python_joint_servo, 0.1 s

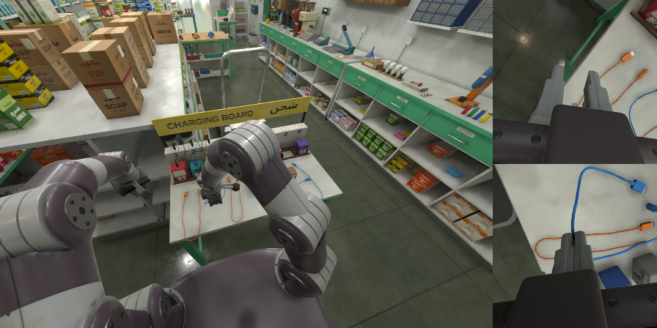R joints -33 23 15 113 -22 19 -37, 406 2 139, 23 0 -97, 97 1 23, 3. L joints 8 -10 54 81 -11 37 26, 473 274 234, 29 15 -95, 45 -89 0, 26. Torso joints 705. Base. Camera 18 -21 780, 64 -19 -74, -29 -96 0
right.servo_j([-0.573, 0.409, 0.260, 1.969, -0.380, 0.330, -0.654])
right.gripper.move(0.003)
left.servo_j([0.143, -0.166, 0.943, 1.411, -0.184, 0.647, 0.458])
left.gripper.move(0.026)
torso.move(0.705)
base.move(0.000, 0.000, 0.000)

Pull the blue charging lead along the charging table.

right.servo_j([-0.594, 0.469, 0.295, 2.004, -0.256, 0.272, -0.739])
right.gripper.move(0.000)
left.servo_j([0.143, -0.164, 0.943, 1.410, -0.183, 0.647, 0.458])
